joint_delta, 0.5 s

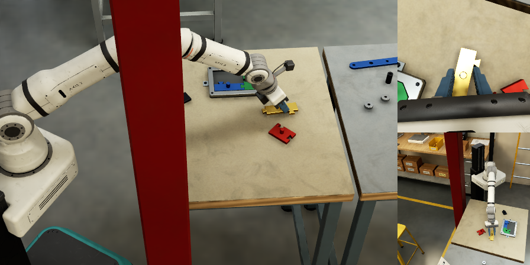R joints 44 60 65 11 28 -20, 644 -539 27, 39 -26 -88, -54 -84 1, 34. Torso joints 526. Base. Camera -724 -1061 1517, 57 35 -75, 50 -86 -2

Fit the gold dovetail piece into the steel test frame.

R500501499500500500466
